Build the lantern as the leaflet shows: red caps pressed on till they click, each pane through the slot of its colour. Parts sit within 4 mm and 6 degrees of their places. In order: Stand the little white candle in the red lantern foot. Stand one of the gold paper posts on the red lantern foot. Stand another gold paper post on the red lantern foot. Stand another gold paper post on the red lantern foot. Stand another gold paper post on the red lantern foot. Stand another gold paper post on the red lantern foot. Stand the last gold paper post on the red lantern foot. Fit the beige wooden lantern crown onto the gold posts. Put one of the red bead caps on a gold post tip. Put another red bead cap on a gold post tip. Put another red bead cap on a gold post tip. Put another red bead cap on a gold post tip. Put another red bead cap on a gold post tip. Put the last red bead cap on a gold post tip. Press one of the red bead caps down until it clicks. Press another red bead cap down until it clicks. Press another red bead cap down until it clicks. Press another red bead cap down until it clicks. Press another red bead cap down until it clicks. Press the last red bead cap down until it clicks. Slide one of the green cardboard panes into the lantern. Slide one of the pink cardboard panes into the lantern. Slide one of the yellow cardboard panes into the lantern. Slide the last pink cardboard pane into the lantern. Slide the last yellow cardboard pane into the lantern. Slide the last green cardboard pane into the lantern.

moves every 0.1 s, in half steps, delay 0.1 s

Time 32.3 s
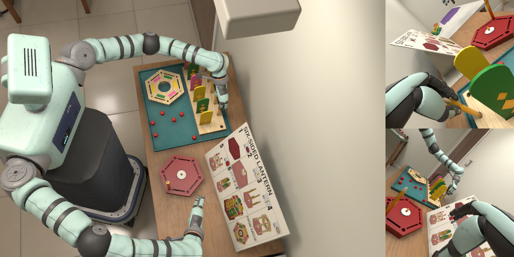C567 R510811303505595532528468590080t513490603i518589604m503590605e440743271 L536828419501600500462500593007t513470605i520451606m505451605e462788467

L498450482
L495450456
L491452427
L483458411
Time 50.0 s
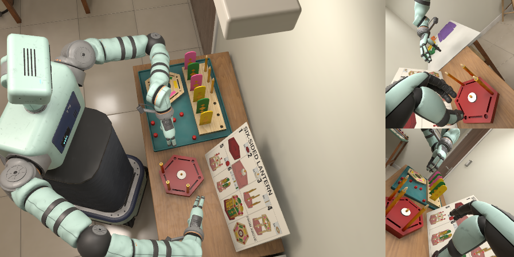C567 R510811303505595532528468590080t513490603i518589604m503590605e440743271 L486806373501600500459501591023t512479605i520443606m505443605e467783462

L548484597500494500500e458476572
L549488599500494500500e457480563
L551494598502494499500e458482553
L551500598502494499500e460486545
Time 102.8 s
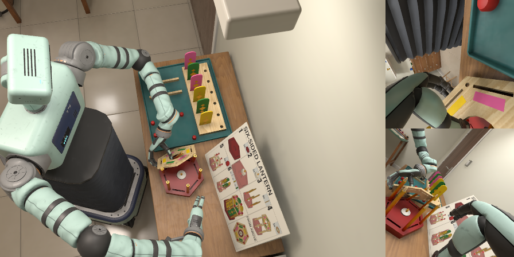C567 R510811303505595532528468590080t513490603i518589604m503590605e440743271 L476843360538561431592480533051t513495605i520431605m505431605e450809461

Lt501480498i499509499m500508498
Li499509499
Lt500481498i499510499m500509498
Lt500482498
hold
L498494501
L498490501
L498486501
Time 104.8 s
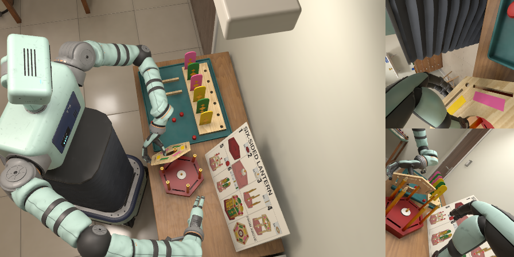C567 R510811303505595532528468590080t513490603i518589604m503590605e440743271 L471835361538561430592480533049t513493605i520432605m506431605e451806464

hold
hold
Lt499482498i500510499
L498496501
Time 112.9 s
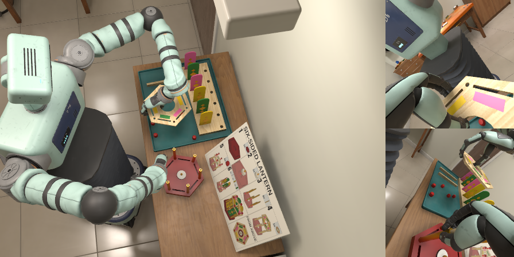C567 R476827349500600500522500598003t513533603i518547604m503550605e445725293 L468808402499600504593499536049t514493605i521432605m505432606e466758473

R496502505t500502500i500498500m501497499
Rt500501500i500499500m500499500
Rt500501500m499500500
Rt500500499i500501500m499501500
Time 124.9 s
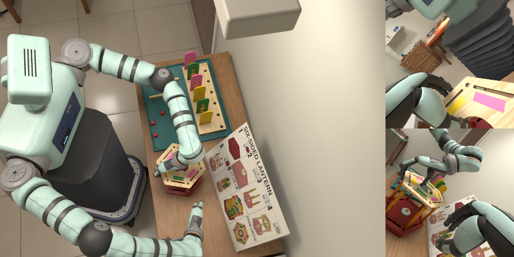C567 R510811303505595532528468590025t513521604i518558605m503559605e441742273 L482819343499600502593500537049t513493605i520432605m505432605e477770414

L497508502
L497510502t500481498m500508499
L497510502
L498508501
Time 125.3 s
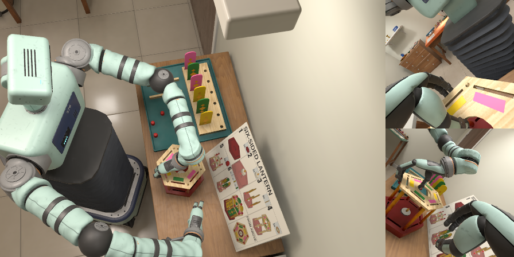C567 R510811302505595532528468590025t513521604i518558605m503559605e441742273 L482822343499600502593500537049t513493605i520432605m506432606e477772414

L499504503
hold
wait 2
Lt501491500i500505500m500504500
Lt501500500i500501500m500501500
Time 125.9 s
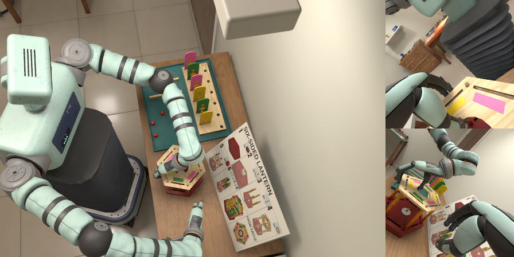C567 R510811303505595532528468590025t513521604i518558605m503559605e441742273 L482823343499600502593500537049t512493605i520432605m506432606e477773414

Lt500501500i500499500m500499500
Lt500501500i500498500m500498500
Lt500501500i500497500m500497500
L497498502t500502500i500497500m500497500
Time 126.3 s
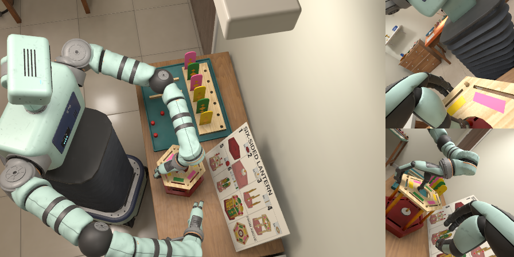C567 R510811302505595532528468590025t513521604i518558605m503559605e441742273 L482823343499600502593500537053t513496605i521430605m506430606e477773414

Lt500505500i500494500m500493500
Lt500503500m500495500
Lt500501500
Lt500499500i499498500m500499499
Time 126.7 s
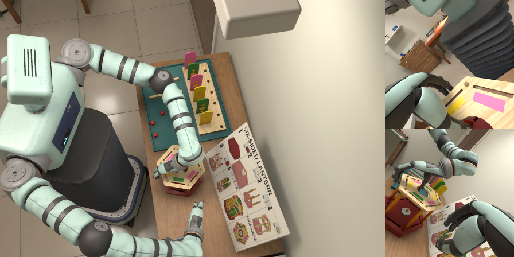C567 R510811302505595532528468590025t513521604i518558605m503559605e441742273 L482823343499600502593500537063t513499605i521424605m506424606e477773414

L498492501t500501500i499497500m500498499
L498482501
L498474504
L498474504
L497480502
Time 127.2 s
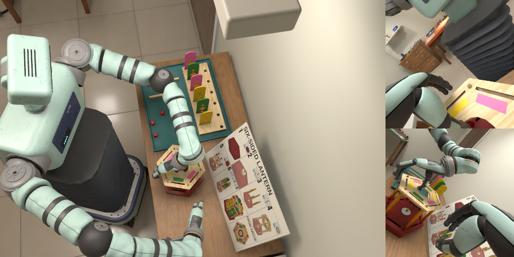C567 R510811302505595532528468590025t513521604i518558605m503559605e441742273 L482820343499600502593500537066t513500605i520421605m506422605e477771414

L498488501
hold
hold
hold
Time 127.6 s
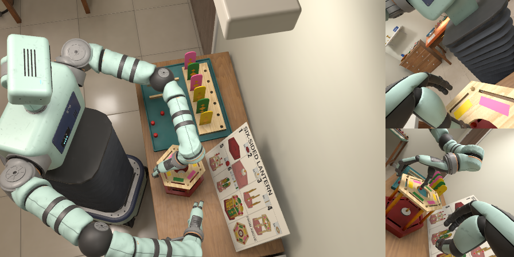C567 R510811302505595532528468590025t513521604i518558605m503559605e441742273 L482818342499600502593500537066t513500605i520421605m506422605e477770414

hold
hold
L498498504
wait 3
Lm499500500
Lt500503500i498497500m499510499
Lt500506500i496493500m498532485
Lt500509499i494491499m499538469
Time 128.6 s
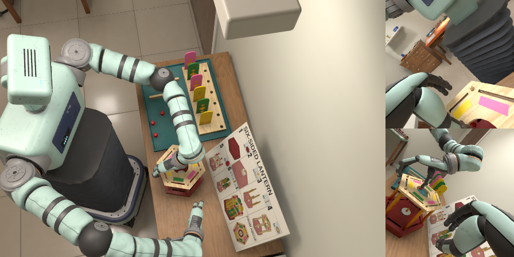C567 R510811302505595532528468590025t513521604i518558605m503559605e441742273 L482818343499600502593500537066t512502605i519419606m505428604e477770415

Lt500508498i495493498m501527463
Lm501512475
hold
Lt500501500m500501494
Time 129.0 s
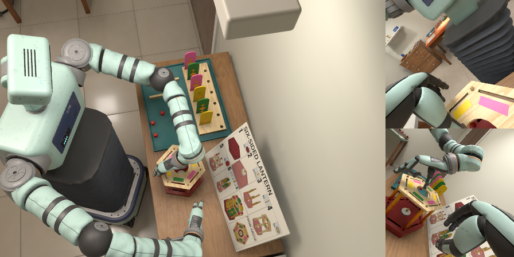C567 R510811302505595532528468590025t513521604i518558605m503559605e441742273 L482818343499600502593500537060t513510603i513412604m505462567e477770415

Lm500501496
hold
hold
hold
L498482504500494500500t500495501i499506501
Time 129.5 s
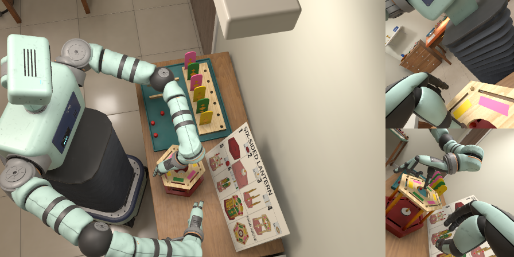C567 R510811302505595532528468590025t513521604i518558605m503559605e441742273 L482818343499600502593500537061t512511603i513412604m505464563e477770415

L500466507500486500500t500489501i499511501e508478516
L505452516500478500500t500488501i500512501
L511444524500470500500t500487500i500508499
L514446534498464501500t500488500i500508499
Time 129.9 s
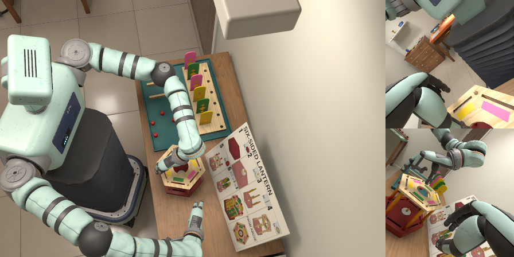C567 R510811302505595532528468590025t513521604i518558605m503559605e441742273 L483812344499600502589500546045t513501604i512423606m505464563e479766419

L518456539498464501500t500488500i500510500
L519466540500464500500t500488500i500512500
L520472539500464500500t500496500i500504500m500500499
L520478539500464500500t500501500i500501500m500499500
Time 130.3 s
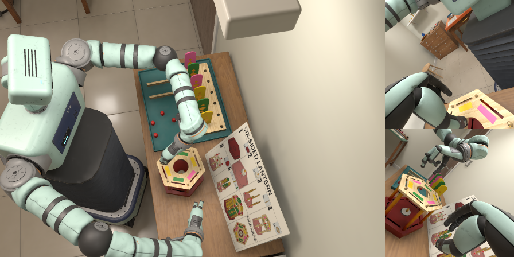C567 R510811303505595532528468590025t513521604i518558605m503559605e441742273 L487803351499600501573500569026t513487605i512434606m505464563e480760432

L519482537500464500500t500498500i500502500
L519486537500464500500i500503500
L518488539500464500500t500498500
L518492539500464500500t501492499i501510499m500500499
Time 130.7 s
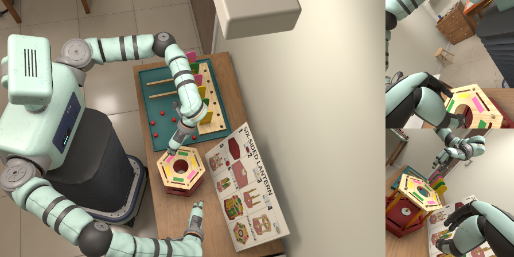C567 R510811303505595532528468590025t513521604i518558605m503559605e441742273 L492799360499600501551500586022t513485605i513437606m505463562e478758445

L518496539500464500500t500498500i500501500m500501500e486486545
L518500536500464500500
L517502534500464500500
L515504535500464500500
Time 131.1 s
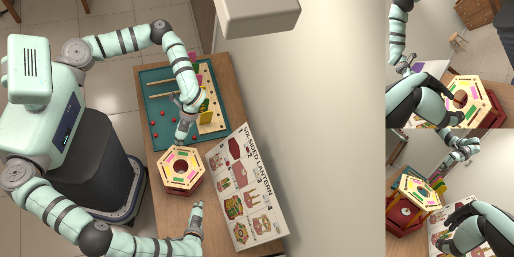C567 R510810303505595532528468590025t513521604i518558605m503559605e441742273 L496798368499600501525500597017t513481604i513441605m505464562e475755456

L515508535499464498500
L516512532499464498500
L515514531500464500500
L514516529500464500500
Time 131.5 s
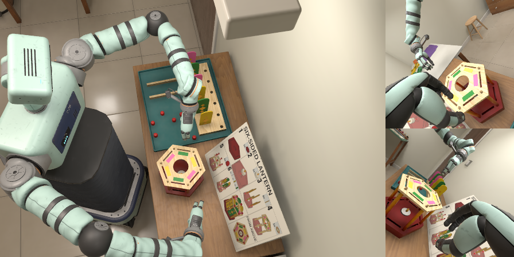C567 R510811303505595532528468590025t513521604i518558605m503559605e441742273 L500801375499600500497500600018t513482605i513439605m505464562e471753465

L513518527500464500500
L512522526500464500500
L511524524500464500500
L510528522502464499500
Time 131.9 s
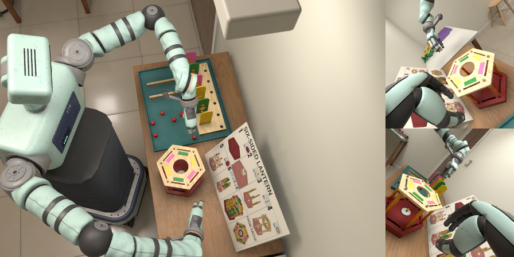C567 R510811303505595532528468590025t513521604i518558605m503559605e441742273 L504806381499600499469500595018t513482605i513439605m505464562e468753470

L509530521502464499500
L507532519500464500500
L506532517499464498500
L504534514501464497500
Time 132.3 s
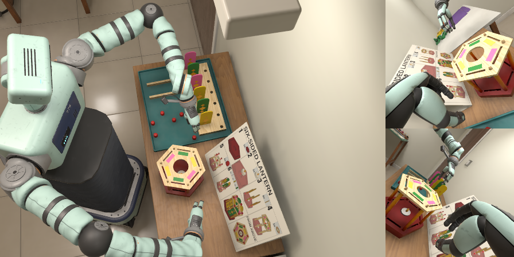C567 R510811303505595532528468590025t513521604i518558605m503559605e441742273 L506813386499600499444500583018t513482605i513439605m505464562e466754473

L504536514500464500500
L505538511500464500500
L505540511502462499500
L502544511502462499500
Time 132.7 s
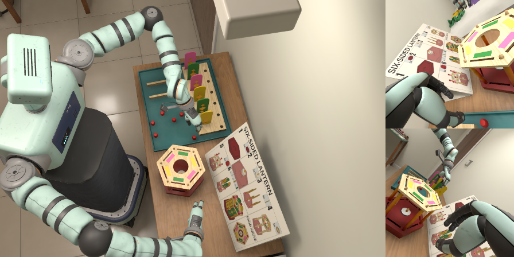C567 R510811303505595532528468590025t513521604i518558605m503559605e441742273 L508822389499600499424500565018t513482605i513439605m505464562e466759473

L501546509500464500500
L502548506500464500500
L502552506499464498500
L500558504501464497500e507544474
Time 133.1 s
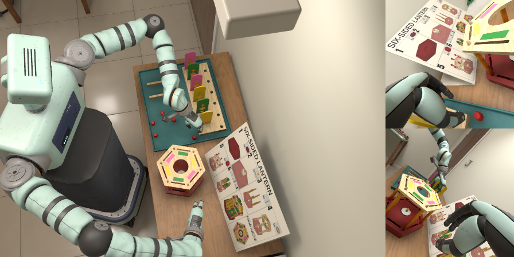C567 R510811303505595532528468590025t513521604i518558605m503559605e441742273 L509832391499600500409500541018t513482605i513439605m505464562e467767470

L499560503502466499500
L498548501500474500500
L497534502500482500500
L498516501
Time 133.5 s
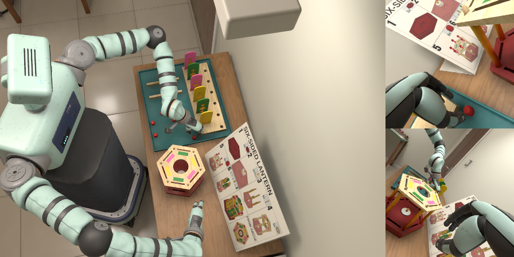C567 R510811303505595532528468590025t513521604i518558605m503559605e441742273 L509845392500600500402500518018t513482605i513439605m505464562e468777465

hold
L497498499
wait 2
L498496501
hold
L499494498
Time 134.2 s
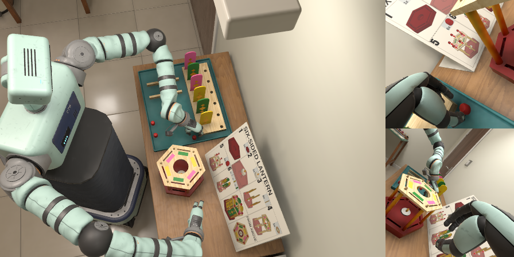C567 R510811303505595532528468590025t513521604i518558605m503559605e441742273 L509848392500600500401500514018t513482605i513439605m505464562e467779464

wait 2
L498498501
hold
L498506501
L496520500
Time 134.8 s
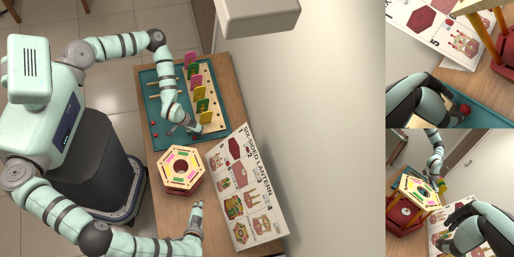C567 R510811303505595532528468590025t513521604i518558605m503559605e441742273 L509848392500600500401500514018t513482605i513439605m505464562e468779464

L496528500t500495500i500506500
L497530499
L497524499i500506500
Lt500496500i500506500m500499500
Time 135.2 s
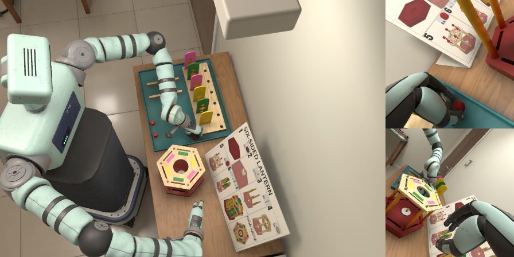C567 R510811303505595532528468590025t513521604i518558605m503559605e441742273 L509854392500600500401500514013t513479605i513443606m505464562e467782463

Lt499496500i500506500
Lt500496500i501506500
Lt500498499i500503499
Lt501496499i501505498m500500498
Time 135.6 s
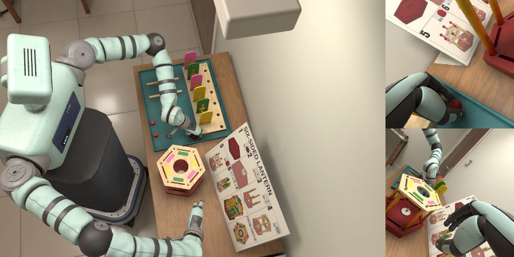C567 R510811303505595532528468590025t513521604i518558605m503559605e441742273 L509855392500600500401500514008t513476605i513448606m505463562e467783462

Lm500500497
Lt501493499i501506499
Lm500500497
L498488501
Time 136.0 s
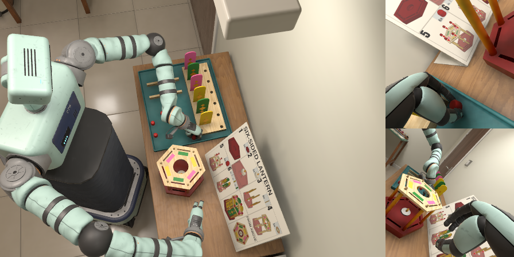C567 R510811303505595532528468590025t513521604i518558605m503559605e441742273 L509855392500600500401500514008t513476605i513449605m505463560e467783462

L498474501
L496450500500504500500e508468509
L494424502500512500500e507448519
L487408499500522500500e503438524
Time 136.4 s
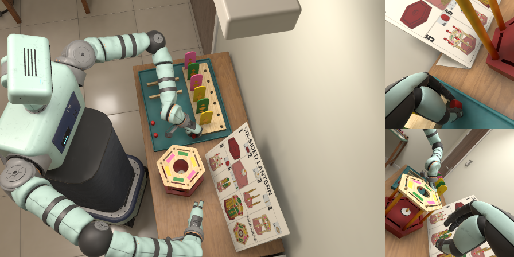C567 R510811303505595532528468590025t513521604i518558605m503559605e441742273 L509850392500600500401500515008t513475605i513448606m505463558e467780464

L479402490500530500500
L469404477500534500500
L463414464501536502500
L459426450501536502500
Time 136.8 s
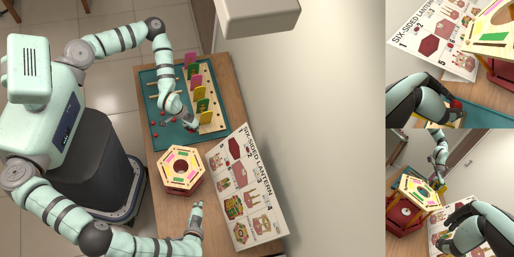C567 R510811303505595532528468590025t513521604i518558605m503559605e441742273 L505829390501600500406501535008t513475605i513448606m505463558e467766469

L454436439498536501500
L448450431498534501500
L447466425500530500500
L456484435500522500500
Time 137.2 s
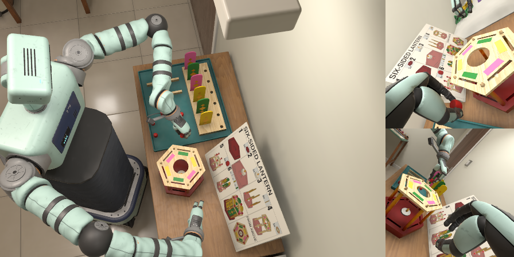C567 R510811303505595532528468590025t513521604i518558605m503559605e441742273 L495816377500600500419500559008t513475605i513448606m505463558e471760465

L470500457500514500500
L483506480
L492504495498502501500
hold
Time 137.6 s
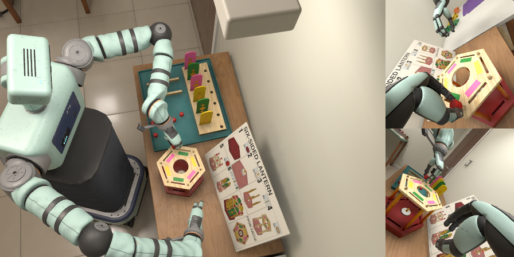C567 R510811303505595532528468590025t513521604i518558605m503559605e441742273 L489815367501600500427500568008t513475605i513448606m505463558e474761457

L498496501
hold
L499498498
L500502500
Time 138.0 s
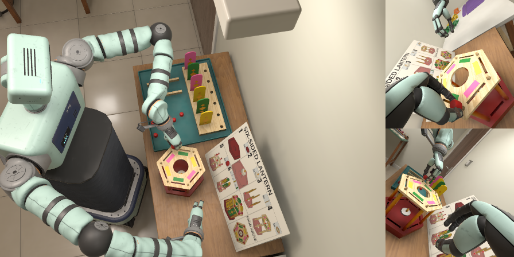C567 R510811303505595532528468590025t513521604i518558605m503559605e441742273 L488815367500600500427500568008t513475605i513448606m505463558e474762457

L500506500e502498496
L500506500e502500496
L498506501
L498510501
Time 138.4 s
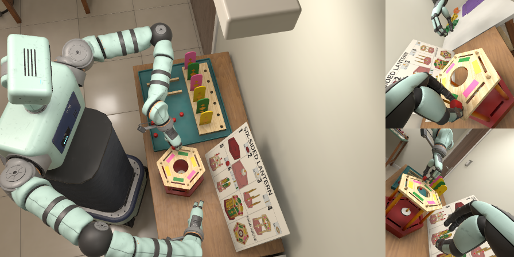C567 R510811303505595532528468590025t513521604i518558605m503559605e441742273 L489817366500600500427500568008t513475605i513448606m505463558e475762456

L497510499
hold
hold
hold
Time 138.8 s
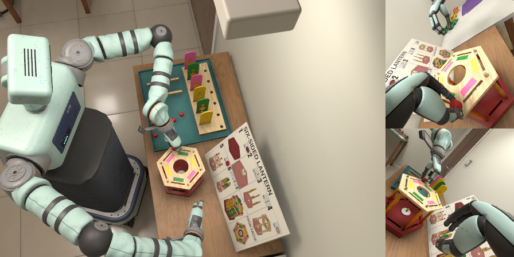C567 R510811303505595532528468590025t513521604i518558605m503559605e441742273 L489819366500600500427500568008t513475605i513448606m505463558e474763456

Lt500497499i500503499
L498498501t500499500i500501500
Lt500501500i500499500
Lt500502500i500498500
Lt500502500i500498500
